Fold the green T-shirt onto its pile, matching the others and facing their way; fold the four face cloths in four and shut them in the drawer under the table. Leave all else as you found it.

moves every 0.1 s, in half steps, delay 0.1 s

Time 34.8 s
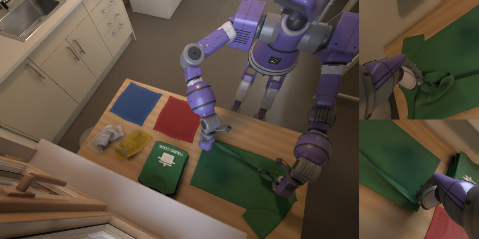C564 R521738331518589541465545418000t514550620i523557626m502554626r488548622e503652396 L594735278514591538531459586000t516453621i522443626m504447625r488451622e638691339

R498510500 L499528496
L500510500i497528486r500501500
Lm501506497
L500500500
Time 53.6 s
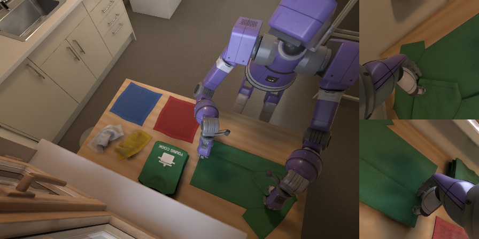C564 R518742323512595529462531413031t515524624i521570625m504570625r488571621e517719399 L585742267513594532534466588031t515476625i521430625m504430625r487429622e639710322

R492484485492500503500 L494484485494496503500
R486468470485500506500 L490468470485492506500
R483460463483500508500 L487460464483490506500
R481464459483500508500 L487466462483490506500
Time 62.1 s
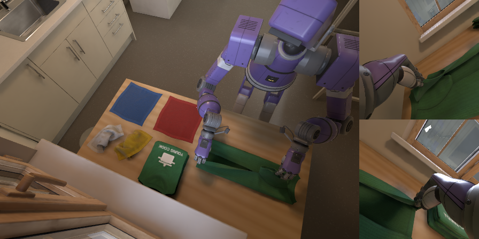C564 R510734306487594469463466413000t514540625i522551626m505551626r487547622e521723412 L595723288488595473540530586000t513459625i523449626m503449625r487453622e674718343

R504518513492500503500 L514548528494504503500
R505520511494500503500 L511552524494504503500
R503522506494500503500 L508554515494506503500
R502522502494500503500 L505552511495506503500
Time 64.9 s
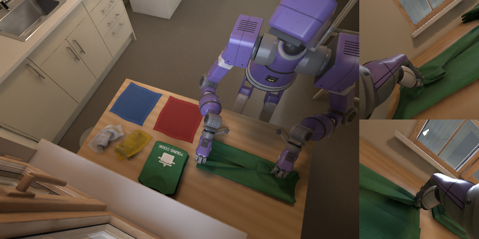C564 R511741307485593465464462415000t514541623i522554626m504555625r487557623e525725418 L597740292484594469545535583000t512458624i522446626m504445624r487444622e684718357

Rt501477501i499519499m500515500r501509498 Lt502524500i499480499m500484501r501490499
Rt500489500i500507498m500506499r501504498 Lt500511500i500492499m500491501r501494499
Rt500498500i500501499m500503500 Lt500503501i500499500m500498501
Re490496499 L500500500502500500500t500499501r500498500
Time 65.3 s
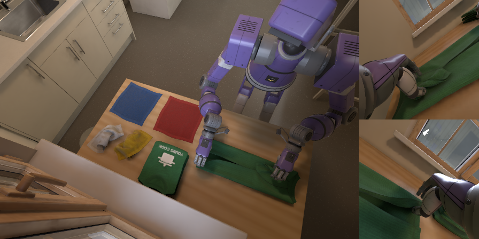C564 R511741307485593465464462415038t515520624i521573625m504573625r488572621e525725418 L597740292484594469545535583038t515480624i521426625m504427625r488428621e684718357

R498498498509500495500 L500500500508500497500
R496496497519500491500 L498498498515500492500
R499498496526500489500 L497498495520500489500
R499500496526500489500 L499498496520500489500
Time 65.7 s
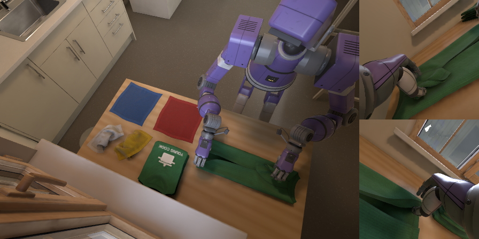C564 R511741307489596474462472412036t515521625i521572625m504573625r488573621e521723412 L597740292488596477546526585036t515479625i521428626m504428626r488427621e681718351

R499500496526500489500 L499498496522500489500
R499498496526500489500 L499500496524500487500
R499498496526500487500 L497500495524500485500
R499500496526500487500 L499500496524500487500e472490458
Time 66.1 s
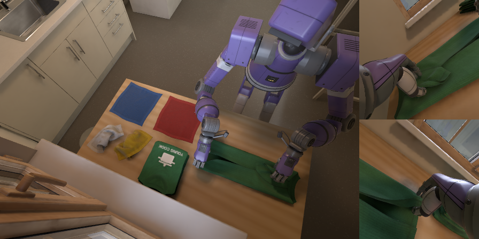C564 R511741307497600493460493408036t515521625i521572625m504573625r488573621e517720402 L597740291497600494547507588036t515479625i521428626m504428626r488427621e675717343

R499500496526500489500 L498498498524500487500
R499498496524500489500 L498500498524500487500
R501500504519500491500 L501502504520500489500
R504502513515500494500 L506502513515500492500
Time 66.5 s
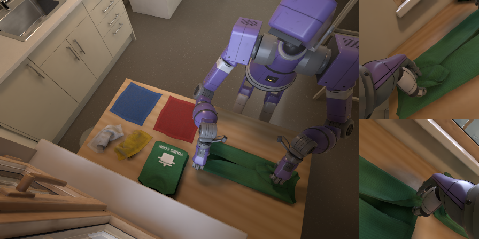C564 R511741307505599512461513409036t515521625i521572625m504573625r488573621e516717393 L597740292506599511547487587036t515479625i521428626m504428626r488427621e669716336

R508504517513500496500 L507502519513500494500
R509506519513500494500 L509502521511500493500
R509504519509500495500 L509502521509500495500
R509502523 L511502524
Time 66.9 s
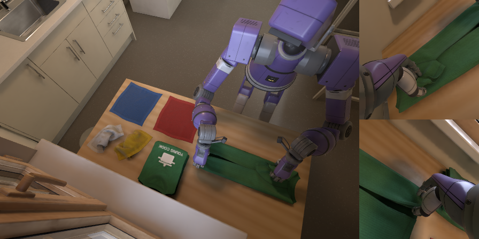C564 R513742312510597521462523411036t515521625i521572625m504573625r488573621e516717393 L599740296511597520546477586036t515479625i521428626m504428626r488427621e669716336

R511502526 L513502526
R512500528 L515500526
R511500526 L513500526
R511500526 L511500526
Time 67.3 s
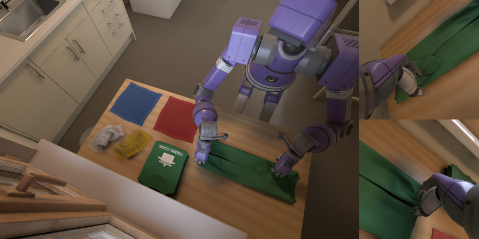C564 R515742317510597522462524411036t515521625i521572625m504573625r488573621e516718398 L602740302511597521546476586036t515479625i521428626m504428626r488427621e672716339

R510502528 L513502526
R511500526 L513500524
R510484517496500501500 L510486517496500501500
R505464511491500505500 L505468511491500505500
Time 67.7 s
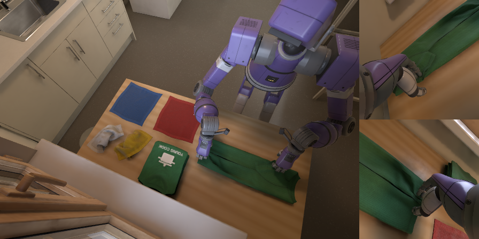C564 R517742323509597521461523411036t515521625i521572625m504573625r488573621e516719403 L604740307511597521546476586036t515479625i521428626m504428626r488427621e676716342

R501454506489500507500 L503458506489500507500
R501452506489500505500 L503456505487500506500
R503452505487500504500 L503456505487500506500
R503452505487500504500 L501458504489500507500
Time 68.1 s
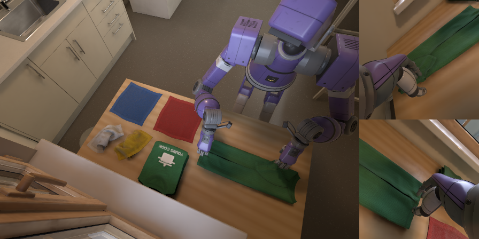C564 R518732324506599513461514409036t515521625i521572625m504573625r488573621e515719404 L605731308507599512547486587036t515479625i521428626m504428626r488427621e677715341

R501468504494500503500 L501472504494500503500
R500488500498500502500
hold
hold
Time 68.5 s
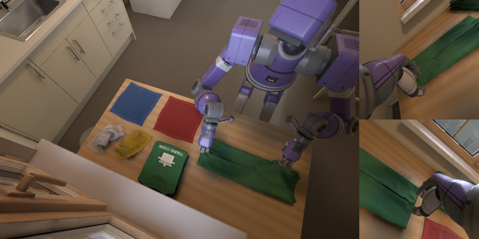C564 R518726324503600508460508409036t515521625i521572625m504573625r488573621e514718403 L605726309504600508547491588036t515479625i521428626m504428626r488427621e677715341

R503500505498486500500 L473498494500512502500
R505500509498474500500 L445498488497522504500
R501500510496470499500 L433496487497526504500
R503500510496470499500 L433496487498528502500
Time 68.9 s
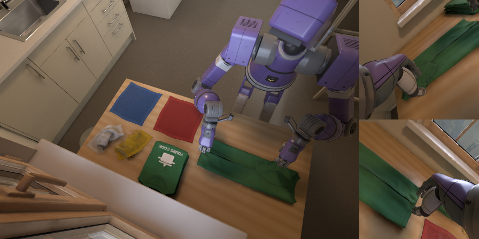C564 R518726325502600507472507404036t515521625i521572625m504573625r488573621e512717407 L598726307504600506556493583036t515479625i521428626m504428626r488427621e671715336

R505500511496470499500 L433496487498528502500
R503500508496472499500 L435496487497526504500
R503502508498472500500 L435496487497526504500
R503502510498470500500 L435496485497526504500
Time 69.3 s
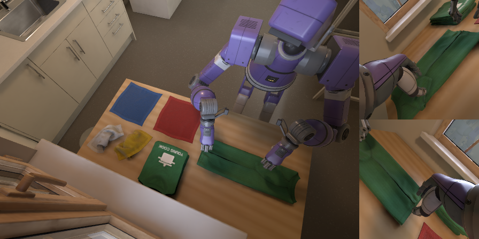C564 R519726327501600505494505400036t515521625i521572625m504573625r488573621e509716412 L583725304504600504572495569036t515479625i521428626m504428626r488427621e660715330

R503500510496470499500 L435498485497526504500
R503500510496472499500 L435498487497524504500
R505500511496470499500 L433496487497526504500
R503500508496470499500 L435496485497526504500
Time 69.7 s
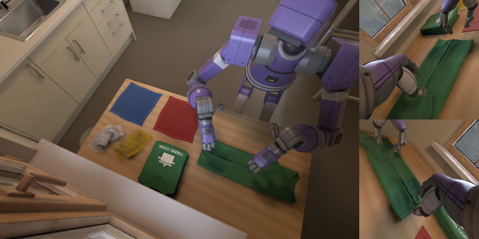C564 R520726330500600502516502401036t515521625i521572625m504573625r488573621e506713416 L568725301502600502584497554036t515479625i521428626m504428626r488427621e650712325

R503500508496472499500 L437496487497526504500
R503502508498472500500 L437498489497526504500
R503508508498468500500 L434506499497530504500
R503514506500466500500 L434516509500532502500
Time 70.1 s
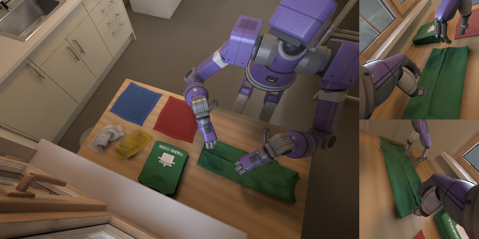C564 R520727331500600500538500408036t515521625i521572625m504573625r488573621e504711418 L554724298501600500593499536036t515479625i521428626m504428626r488427621e640709322

R503516506500466500500 L433520515500534500500
R501516504500466500500 L433520515500534502500
R503518505500466500500 L431522515500534502500
R503518505500466500500 L433522515500534500500
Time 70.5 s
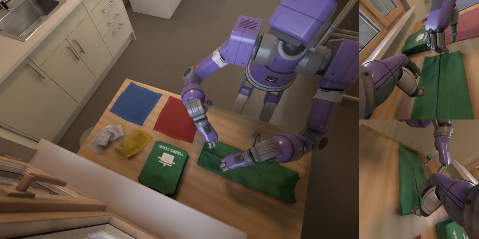C564 R521730333500600500561500421036t515521625i521572625m504573625r488573621e502709418 L539729301500600500599500511036t515479625i521428626m504428626r488427621e628706321

R501516504500466500500 L433520515500534500500
R501516504500466500500 L431520517500534502500
R503516505500466500500 L433520517500534502500e435464503
R503518506500466500500 L433520517500534500500e434450497
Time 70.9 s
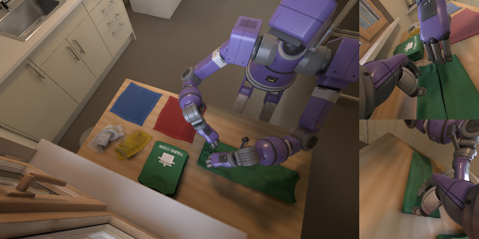C564 R522734334500600500579500439036t515521625i521572625m504573625r488573621e501708415 L524733304500600500599500484036t515479625i521428626m504428626r488427621e614699321

R503518505500466500500 L434520513500534500500e427438500
R503520505502468500500 L438524512500532502500e422436511
R502526502500482500500 L463530507500518502500e450458513
R500536502500494500500 L488536502e481486507
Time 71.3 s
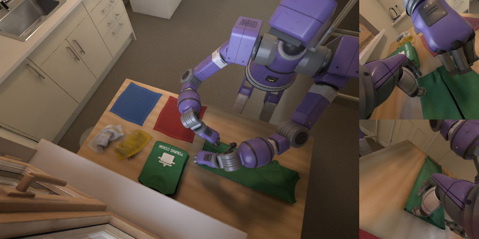C564 R522738335500600500592500460036t515521625i521572625m504573625r488573621e501708412 L511738307500600500592500461036t515479625i521428626m504428626r488427621e599687323

R502526500 L500526498
L502508498
R500500500
hold
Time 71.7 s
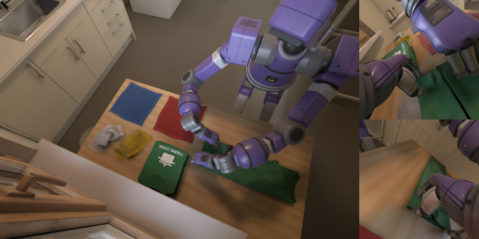C564 R522742335500600500592500461036t515521625i521572625m504573625r488573621e501709412 L510742307500600500592500461036t515479625i521428626m504428626r488427621e599687323

L500502500
R498508500 L498508502
R496514499 L497514504
R496518501 L495518503e494496503
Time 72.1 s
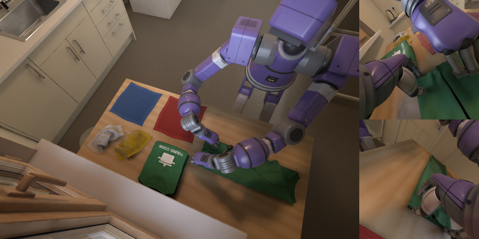C564 R522744335500600500592500460036t515521625i521572625m504573625r488573621e502709412 L510744308500600500592500461036t515479625i521428626m504428626r488427621e598687324

R496516501 L496516501e494492501
L498510500
R496508499 L500508500
R496508499 Lt500498500
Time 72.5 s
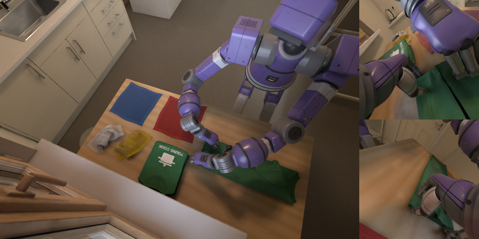C564 R522745335500600499592500461036t515521625i521572625m504573625r488573621e502709413 L510745308500600500592500461037t515480625i521428626m504428626r488427621e597686324

hold
Rt500504500i500498501m500498501r500498500 Lt500496500i500504500m500504500r500503500
R500506500t500506500i500496501m500496501r500496500 L502508498t500494500i500506500m500506500r500505500
R502508498t500506500i500495500m500495500r500496500 L505508497i500506500m500506500
R502508498t500505500i500493500m500495500r500496500 L506508497t500494500i500506500m500506500r500505500e509500491
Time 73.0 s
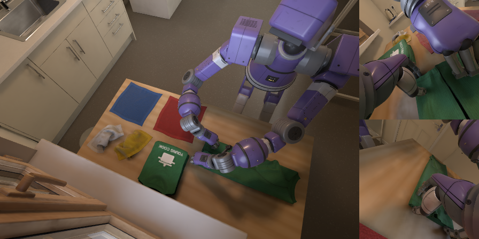C564 R522745335500600499592499461032t515524625i521571626m504571625r488571621e502709413 L510745308500600500592500461033t515479625i521431626m504431626r488430621e597686324

R502508498t500505500i500493500m500495500r500496500 L506508497t500494500i500506500m500506500r500505500e512498489
R502508498t500505500i500494500m500495500r500496500 L506508497t500494500i500506500m500506500r500505500e511500491
R502508498t500505500i500493500m500495500r500496500 L506508497t500494500i500506500m500506500r500505500e509502491
R502508498t500505500i500493500m500495500r500496500 L506508497t500494500i500506500m500506500r500505500e509502491
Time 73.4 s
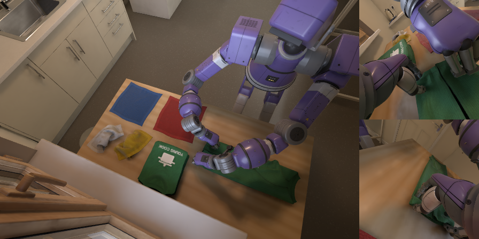C564 R523745334501600499592499460019t515530625i521564626m504565625r488566621e502710412 L511745307500600500592500461020t515474625i521438626m504439626r488436621e599685322

R502508498t500505500i500493499m500495500r500496500 L506508497t500494499i500507499m500506499r500505500e509502493
R502510498t500506500i500497499m500495500r500496500 L505508497t500493499i500507499m500506499r500505500e509500493
R502510498t500506499m500495500r500496500 L505508497i500506500m500506500r500505500e507500493
Rt500507499m500495500r500496500 Lt500497500i500505500m500505500r500505500
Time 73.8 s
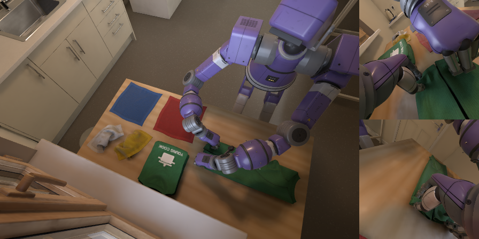C564 R524745333500600499592500460009t515535625i521558625m504559625r488560621e503710411 L512745307500600500592500461006t515468624i521447626m504446626r488443622e601685319

R500508500t500503499m500495500r500496500 L502508498t500501500i500506498m500506499r500505500
Rt502519493i500491497m500495498r500494500 Lt501490497i499507497m500504497r500507500
Rt504535483i499481492m501491495 Lt503472489i498516493m501509495r500506500
Rt506544473i498475488m501487493 Lt505458479i497524488m501513493
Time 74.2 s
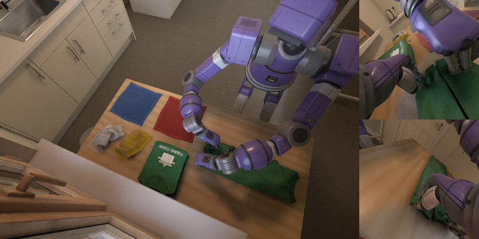C564 R525745333500600499592500460003t515539624i521557625m504557625r488554622e503710411 L512745307500600500592500461002t515467624i521450625m504449626r487451622e601685319

Lt506456475i497526485m501514492
Lt506456475i497527485
Rt506540475r500499500 Lt506456475m499515492
R500504500 L502502498t506456475
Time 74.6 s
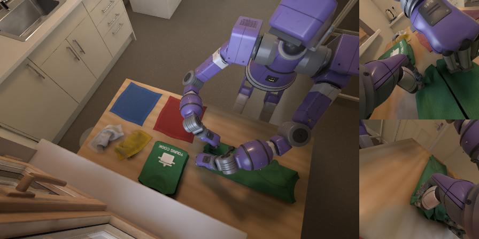C564 R525745333500600499592500460000t515541623i522557625m504557625r488553622e503710411 L513745307500600500592500461001t516465624i521450625m505449626r487453622e601685319

R502482500t506540475 L505482497e512488484
R506460499 L507458495502500502500t506456474i496528484m500516491e522470469
R513448494502502502500 L513444494501500504500e531464464
R519444493 L519446493501500504500e535470466
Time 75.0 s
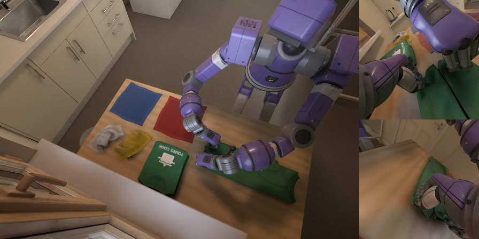C564 R525739333500600500592500460000t515544623i523557625m504556625r488552622e501709409 L514739306499600500592501461000t516465624i522450626m505449626r487453622e606680314

R526450489 L526452489
R530452486502500502500 L530450486503500505500
R537452483502502502500 L539452483
R539456483 L541458481502502502500
